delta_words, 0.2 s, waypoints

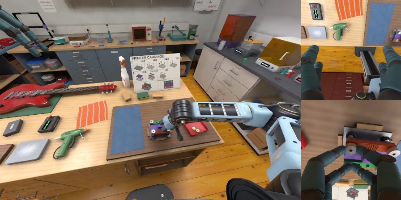R 95 495 288, -8 95 29, -96 0 -28, 15, tips 19 -16 131, 19 16 131, -19 7 127, -19 -6 127. L -372 97 282, 0 100 0, 98 0 17, 112, tips 19 66 131, 19 -66 131, -19 -66 131, -19 66 131. Base. Head -10 45. Camera 1448, 0 71 70, 100 0 0

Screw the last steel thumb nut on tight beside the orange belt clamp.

R left 4 up 3 near 2 ccw 14 open 4t500497500i500503500m500503500r500497500 L right 0 B500500500
